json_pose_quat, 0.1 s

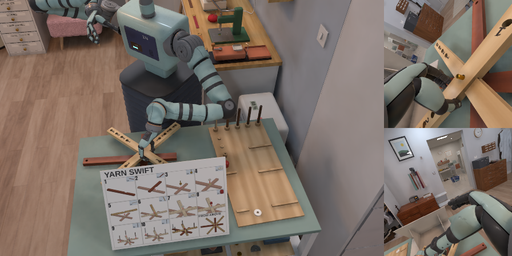R 342 72 499, -2 91 -42, 100 4 4, 81, tips 13 -10 103, 18 89 104, 3 90 105. L 440 311 61, 1 21 -98, -100 7 0, 26, tips 13 -20 104, 19 -58 106, 5 -58 105. Base. Camera 1092 1012 1185, -56 -41 -72, -59 81 -1
{"right": {"position": [0.342, 0.072, 0.499], "rotation": [0.377, -0.577, -0.613, -0.387], "gripper": 0.081, "thumb": [0.013, -0.010, 0.103], "index": [0.018, 0.089, 0.104], "middle": [0.003, 0.090, 0.105]}, "left": {"position": [0.440, 0.311, 0.061], "rotation": [0.076, -0.677, 0.728, 0.073], "gripper": 0.026, "thumb": [0.013, -0.020, 0.104], "index": [0.019, -0.058, 0.106], "middle": [0.005, -0.058, 0.105]}, "base": [0.000, 0.000, 0.000]}

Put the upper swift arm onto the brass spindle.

{"left": {"position": [0.441, 0.311, 0.061], "rotation": [0.076, -0.677, 0.729, 0.073], "gripper": 0.011, "thumb": [0.015, -0.049, 0.093], "index": [0.018, -0.042, 0.100], "middle": [0.004, -0.044, 0.100]}}
